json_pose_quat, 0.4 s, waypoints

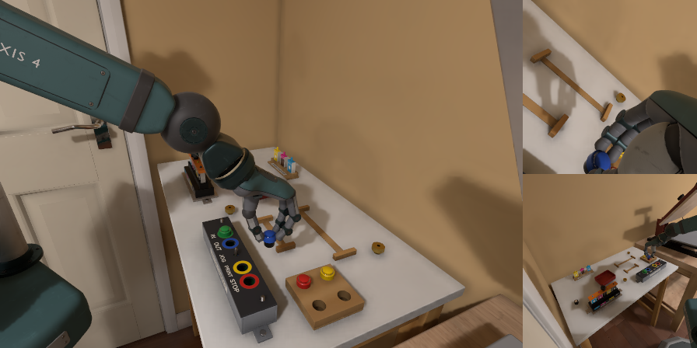R 371 404 958, 1 0 -100, 63 78 1, 18, tips 15 31 124, 24 63 125, 6 63 125. Base. Camera 570 48 1263, -47 77 -43, 85 52 0
{"arm": {"position": [0.371, 0.404, 0.958], "rotation": [0.003, 0.334, 0.943, 0.003], "gripper": 0.018, "thumb": [0.015, 0.031, 0.124], "index": [0.024, 0.063, 0.125], "middle": [0.006, 0.063, 0.125]}, "base": [0.000, 0.000, 0.000]}

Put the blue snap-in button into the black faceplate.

{"arm": {"position": [0.294, 0.402, 0.960], "rotation": [-0.002, 0.276, 0.961, 0.001], "gripper": 0.003, "thumb": [0.017, 0.044, 0.120], "index": [0.023, 0.057, 0.124], "middle": [0.006, 0.058, 0.123]}}
